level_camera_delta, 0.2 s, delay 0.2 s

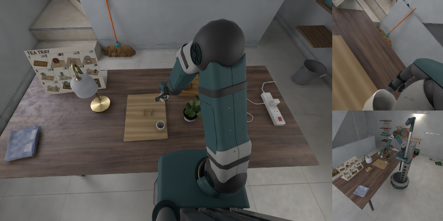R -16 699 507, 0 100 0, -36 0 93, 30, tips 15 15 124, 15 76 126, 6 45 62. Base. Head 0 60. Camera 848, 0 87 50, 100 0 0

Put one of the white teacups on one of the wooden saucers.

R578481556500520500485t500510499i501490499m500500500 B500500500
